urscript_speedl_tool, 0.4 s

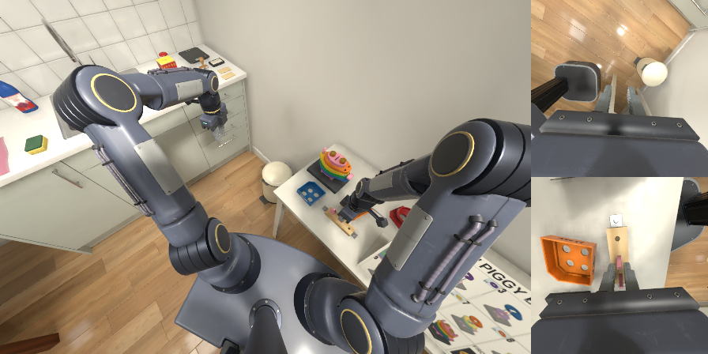R 316 688 243, 0 100 0, -76 0 -65, 16. L -189 530 539, 0 100 0, 37 0 93, 29. Base. Camera 749, 0 85 53, 100 0 0

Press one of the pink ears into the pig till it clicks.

speedl(in_tool([0.002, 0.000, 0.032, 0.00, 0.00, 0.00]), a=5) # right
rq_move(219) # right
speedl(in_tool([0.000, 0.000, 0.000, 0.00, 0.00, 0.00]), a=5) # left
rq_move(189) # left
set_base([0.000, 0.000, 0.000])
